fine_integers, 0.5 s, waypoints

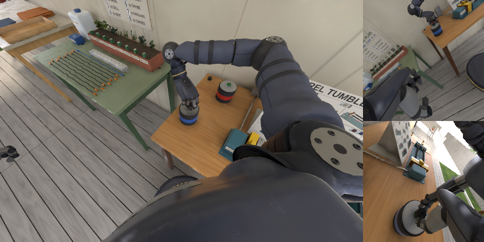R 426 -220 965, 0 0 -100, -98 -19 0, 22, tips 16 26 125, 24 63 126, 5 62 125, -10 43 56, -22 42 51. L 389 402 1040, 0 0 -100, -50 86 0, 21, tips 17 -22 106, 17 -73 107, 6 -43 74, -10 -40 66, -22 -39 59. Base. Camera 112 -28 1407, 47 -22 -85, -43 -90 0
42595,-22029,96512,24194,-20025,39,2152,1616,2577,12451,2429,6254,12558,543,6205,12489,-1015,4321,5587,-2189,4158,5133,38936,40218,104007,-8188,30320,-13,2147,1685,-2151,10614,1696,-7268,10725,647,-4328,7437,-978,-4016,6593,-2152,-3874,5911,0,0,0

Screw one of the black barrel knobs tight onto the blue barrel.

42595,-21932,96197,10327,-29708,39,701,1736,4673,11847,2250,5289,12265,530,5251,12114,-1045,4265,5598,-2121,4070,5215,38911,40224,104086,-8063,30338,2,2232,1727,-2172,10734,1720,-7342,10756,649,-4329,7447,-981,-4020,6581,-2131,-3875,5913,-3,-1,-7
